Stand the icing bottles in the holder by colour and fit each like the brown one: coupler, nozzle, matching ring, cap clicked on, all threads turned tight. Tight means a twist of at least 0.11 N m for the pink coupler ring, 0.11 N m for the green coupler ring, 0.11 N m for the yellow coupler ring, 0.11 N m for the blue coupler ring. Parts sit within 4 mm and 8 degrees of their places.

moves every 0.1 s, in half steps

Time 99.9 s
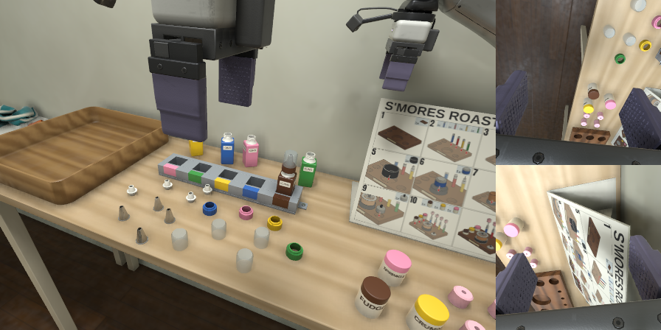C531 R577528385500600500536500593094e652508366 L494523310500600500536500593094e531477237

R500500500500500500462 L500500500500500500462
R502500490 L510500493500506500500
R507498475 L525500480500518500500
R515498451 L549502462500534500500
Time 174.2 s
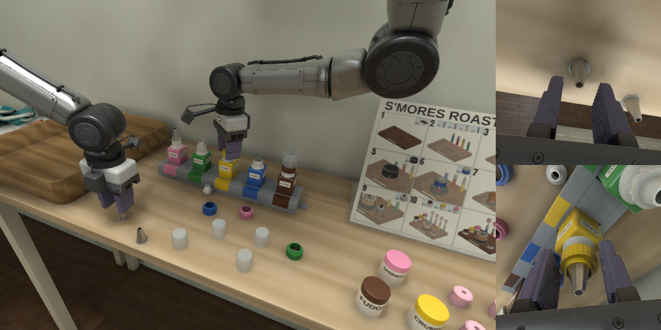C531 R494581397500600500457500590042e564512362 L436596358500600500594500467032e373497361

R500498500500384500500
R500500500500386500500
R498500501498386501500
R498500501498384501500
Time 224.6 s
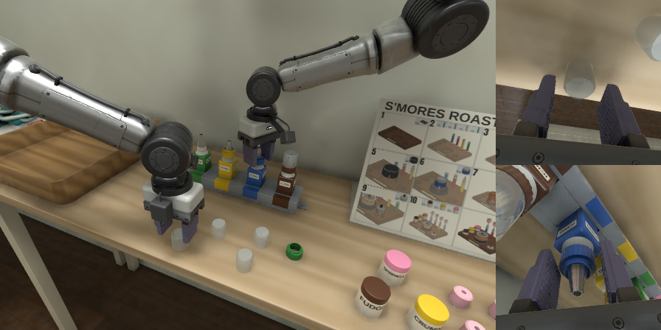C531 R512581389500600500425500434042e584498376 L473596341500600500595500467045e403507339

L501522504
L500520500
L500516500
hold
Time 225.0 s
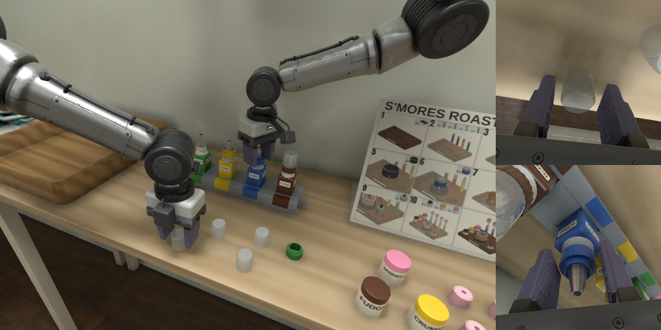C531 R512580389500600500425500434042e584498376 L473600342500600500595500467045e406508340

L500504500
hold
R500500500500500500487 L500500500500500500484
hold
hold
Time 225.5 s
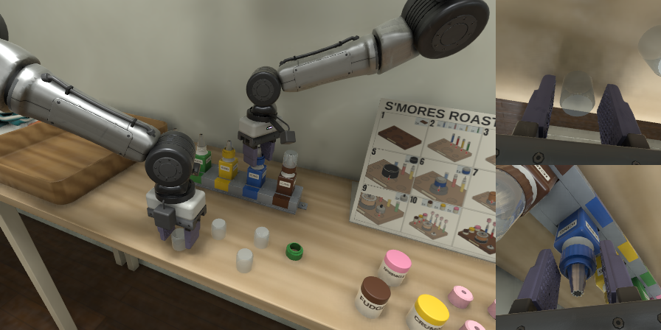C531 R512581389500600500425500434042e584498376 L473601342500600500595500467041e406508340

hold
hold
hold
R500500500500524500500 L499492503
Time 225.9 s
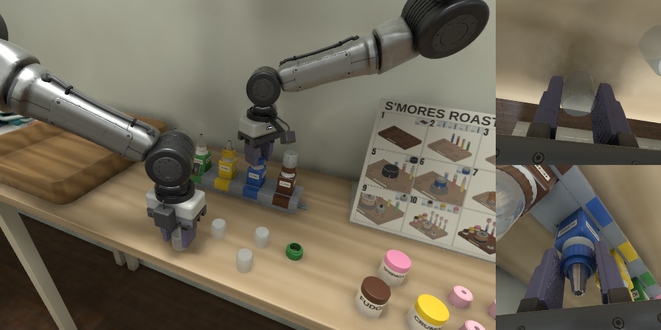C531 R512580389500600500424500435033e584498376 L473601342500600500595500467031e406508340

R500500500500568500496 L497474510
R500500500500602500500 L491458529
R500500500502614499500 L485450556
R500500500500614500500 L481448579500502500500e456498538
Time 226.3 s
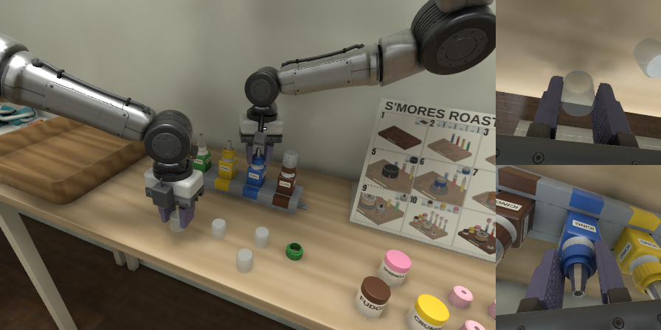C531 R512581389500600500400500499033e584503366 L471592349500600500595500467031e401507341

R500500500500616500500 L479448592e458500549
R500500500500616500500 L478450596e461500552
R500500500500616500500 L478452596500502500500
R500500500500614500500 L477452599
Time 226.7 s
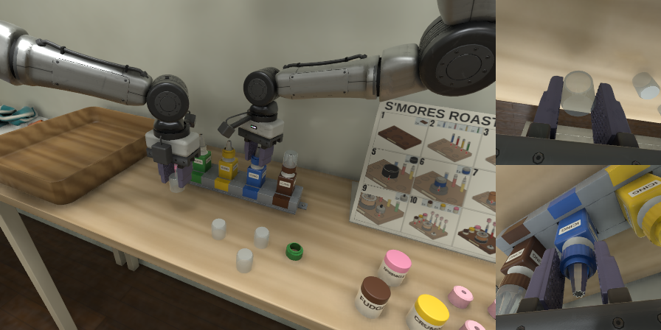C531 R512581390499600500431500572033e580508352 L466582369500600500594500466031e392507351

R500500500500616500500 L477452597
R500500500499616498500 L477452597
R500500500499616498500 L477452597500502500500
R500500500500614500500 L477452599
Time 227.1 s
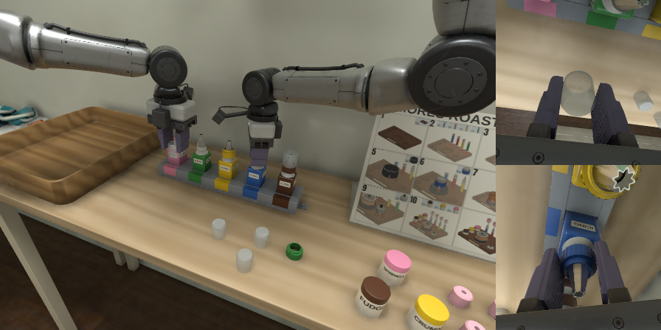C531 R512581390500600500505500600033e572513339 L461572389500600500594500465031e387506362

R499500498500614500500 L477454597e478496565
R499500498500616500500 L478460595502502499500
R498500501500616500500 L478468590
R498500501500614500500 L484484569
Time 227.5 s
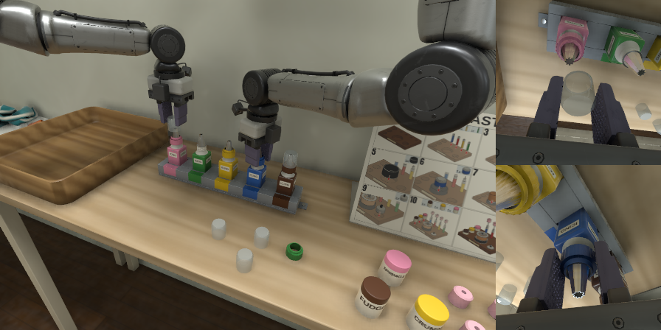C531 R512581389500600500569500572033e561516327 L457565405500600500593500464031e383505374

R498500501500614500500 L490502544
R500500500500616500500 L494512519
R499500498500616500500 L498510505
R500500500500616500500
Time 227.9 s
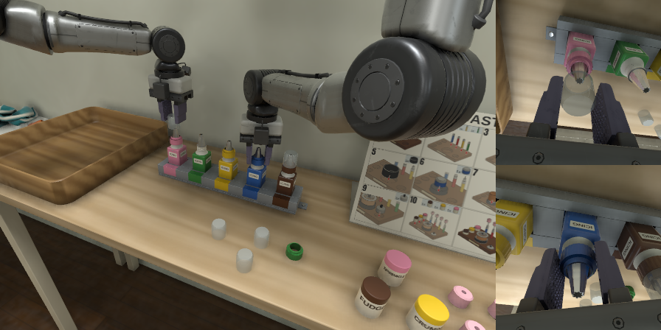C531 R512581389500600500600500500033e544516317 L456565411500600500593500464031e383505378

R500500500500616500500
R501500502502616499500
R500500500502616499500
R500500500500592500500
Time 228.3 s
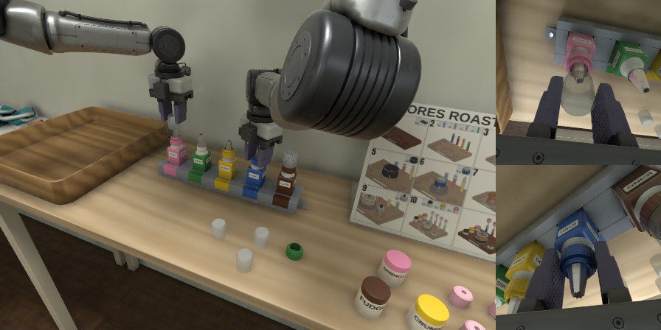C531 R512581389500600500569500427033e524513312 L456565411500600500593500464031e383505378

R500500500500550500500
R500500500500516500506
hold
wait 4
L500508500
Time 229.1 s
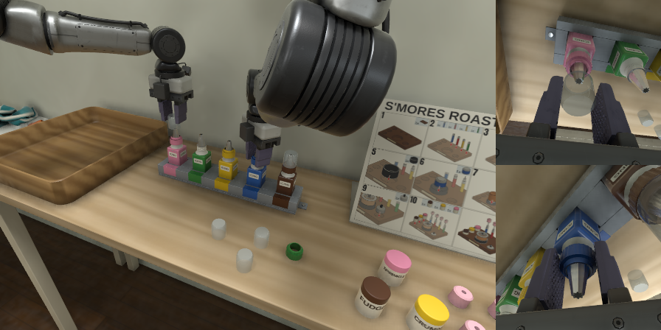C531 R512581389500600500551500414033e518512311 L456565411500600500593500464031e383505378

L503518501
L503528501
L500532500
L499526498
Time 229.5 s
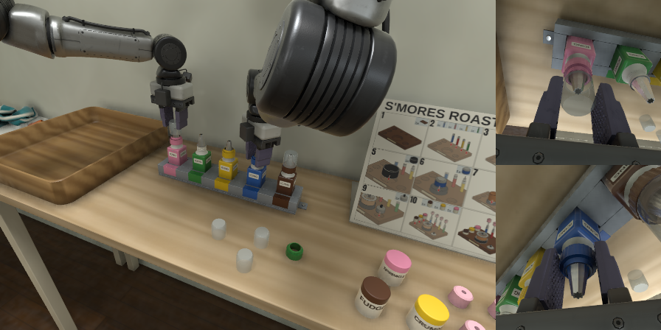C531 R512581389500600500551500414033e518512311 L456570411500600500593500464031e384506377

L500518500
hold
R500500500500500500510 L500504500500500500508
R500500500500500500509
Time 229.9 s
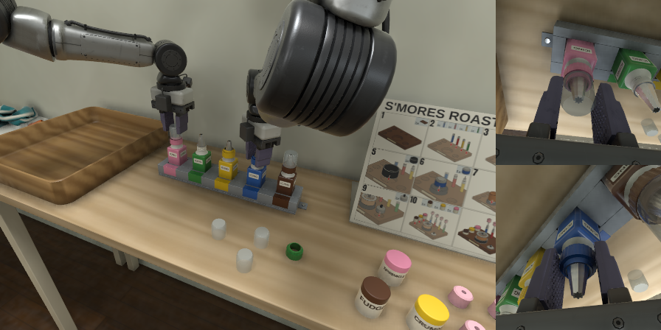C531 R512581389500600500551500414033e519512311 L456573411500600500593500464031e385506377

hold
hold
R500496500500498500500 L500498500
R500480500500486500500 L500484500
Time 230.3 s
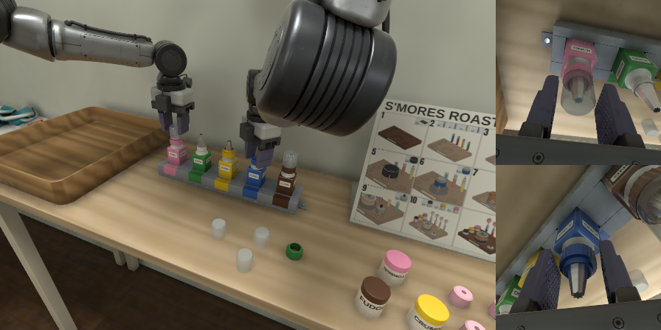C531 R512581389500600500552500414042e519512311 L456573411500600500593500464039e385506377

R501458497500468500500 L498470501
R506436487500448500500e550504479 L493472505
R511428471500434500504e571502467 L485482505
R523456439500422500500 L477494508
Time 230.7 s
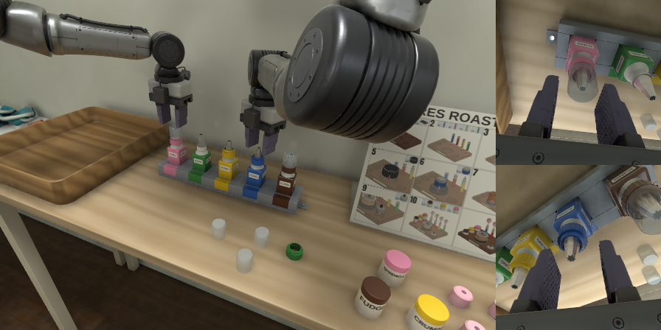C531 R513569387500600500576500435042e527512307 L455568412500600500593500464039e382505378

R531496413500418500500 L472502510
R537532398500416500500 L477508508
R536548403500416500500 L489512504
R535556405498416501500 L498516501
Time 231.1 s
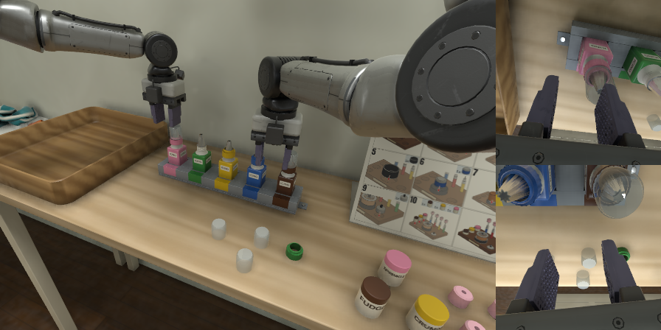C531 R520573368500600501599500489046e550508295 L451569414500600500593500464039e379503378

R536558407498416501500 L500520500
R536560407500416500500 L499522498
R534560410500418500500 L499522498
R531560417500424500500 L499516498
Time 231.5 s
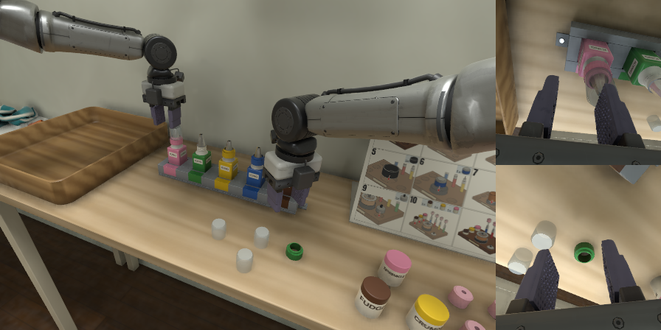C531 R526585350500600500589500546046e570501291 L451570414502600500593498464039e379503378

R527556431500432500500 L499508498501500504500
R518546456500448500500 L499498498
R509534478500466500500 L500490500
R502518493500484500500 L500490500
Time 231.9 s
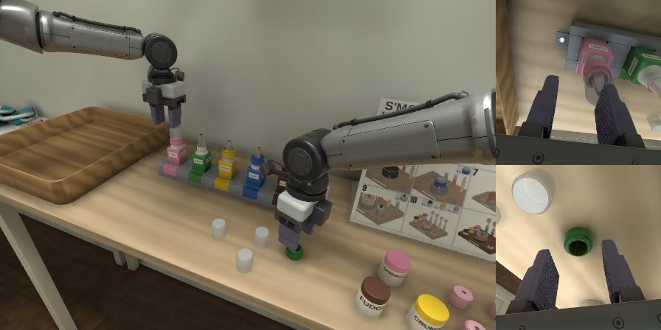C531 R530595340500600501565500576046e577500294 L451569413501600500593499464039e379503378

hold
L500498500
hold
L498498501
L493488498
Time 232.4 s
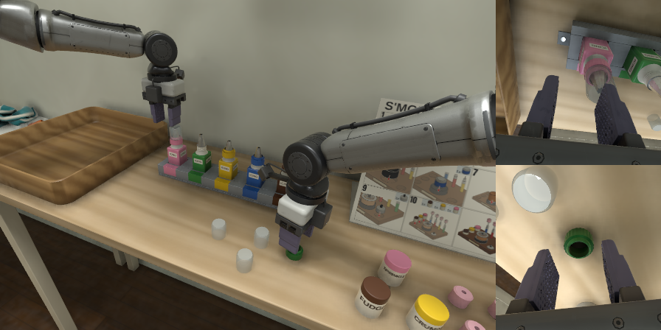C531 R531596339500600500563499578046e577500294 L450568414500600500593500464039e379503378

L483478493
L458482483
L436496474500498500500
L419508467
